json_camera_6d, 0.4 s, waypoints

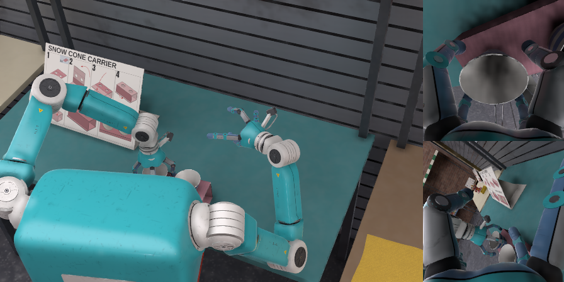R 59 -55 1749, -66 -42 63, 2 82 56, 74, tips 0 -44 123, 95 0 110, 0 44 123, -94 0 110. L -179 109 1870, 8 69 72, 99 -11 0, 97, tips 0 56 123, 55 0 123, 0 -55 123, -55 0 123. Base. Camera 1536, -7 -69 -72
{"right": {"position": [0.059, -0.055, 1.749], "rotation": [0.754, -0.383, 0.534, 0.018, 0.825, 0.565], "gripper": 0.074, "thumb": [0.000, -0.044, 0.123], "index": [0.095, 0.000, 0.110], "middle": [0.000, 0.044, 0.123], "ring": [-0.094, 0.000, 0.110]}, "left": {"position": [-0.179, 0.109, 1.870], "rotation": [-0.079, -0.716, 0.694, 0.994, -0.110, 0.001], "gripper": 0.097, "thumb": [0.000, 0.056, 0.123], "index": [0.055, 0.000, 0.123], "middle": [0.000, -0.055, 0.123], "ring": [-0.055, 0.000, 0.123]}, "base": [0.000, 0.000, 0.000]}

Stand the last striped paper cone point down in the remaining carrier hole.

{"right": {"position": [0.059, -0.055, 1.749], "rotation": [0.754, -0.383, 0.534, 0.019, 0.825, 0.565], "gripper": 0.075, "thumb": [0.000, -0.044, 0.123], "index": [0.097, 0.000, 0.108], "middle": [0.000, 0.044, 0.123], "ring": [-0.097, 0.000, 0.108]}, "left": {"position": [-0.188, 0.054, 1.831], "rotation": [-0.087, -0.767, 0.635, 0.986, -0.159, -0.057], "gripper": 0.098, "thumb": [0.000, 0.056, 0.123], "index": [0.055, 0.000, 0.123], "middle": [0.000, -0.055, 0.123], "ring": [-0.056, 0.000, 0.123]}, "base": [0.000, 0.000, 0.000]}
